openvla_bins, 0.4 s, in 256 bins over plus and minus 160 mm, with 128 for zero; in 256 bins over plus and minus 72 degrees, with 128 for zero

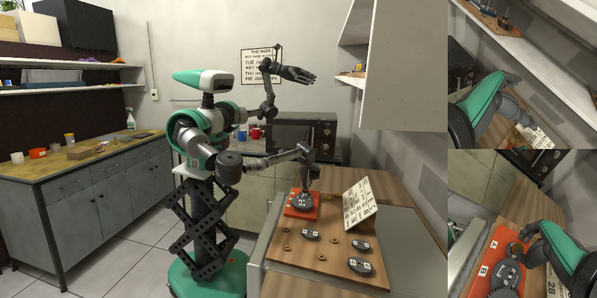R 372 165 1102, 4 96 28, 55 -25 80, 27, tips 14 31 122, 25 74 126, 5 73 125, -10 41 61, -22 40 55. L 399 -349 1184, 46 60 -65, -86 13 -49, 96, tips 15 12 123, 21 -106 124, 4 -106 125, -13 -107 122, -28 -104 102. Base. Camera 1409, -3 -96 -28

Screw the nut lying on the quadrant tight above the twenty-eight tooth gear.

128 128 128 128 128 128 123 128 121 128 128 127 127 128 128 128 128 128 132 128 128 129 128 128 128 128 128 128 255 128 128 128 128 128 128 128 128 128 128 128 128 128 128 128 128 128 128
